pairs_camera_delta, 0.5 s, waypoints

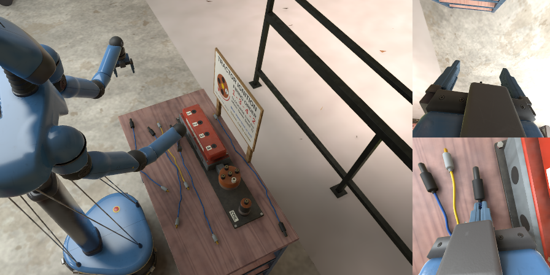R -180 -5 1857, -19 14 97, 93 -29 23, 5. L -502 -401 1978, 0 57 82, -94 27 -19, 94. Base. Camera 2319, 1 -59 -81

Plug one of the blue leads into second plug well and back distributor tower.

R: position x=+1 y=+1 z=+1 rotation rx=-0.1 ry=+0.1 rz=-0.1 grip=-5 | L: position x=+0 y=+0 z=+0 | base forward=+0 left=+0 turn_left=+0.0
